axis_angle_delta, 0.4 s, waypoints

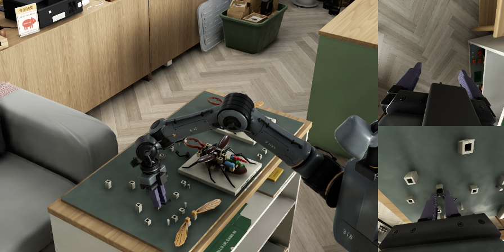R 413 -612 888, -10 23 -97, -91 -41 0, 22. L 462 -37 707, 0 0 -100, 0 -100 0, 94. Base. Camera 1135 634 2110, -47 -70 -54, -84 55 2

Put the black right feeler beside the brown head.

right position: 0.0 0.0 0.0; gripper: 0.0
base: 0.0 0.0 0.0
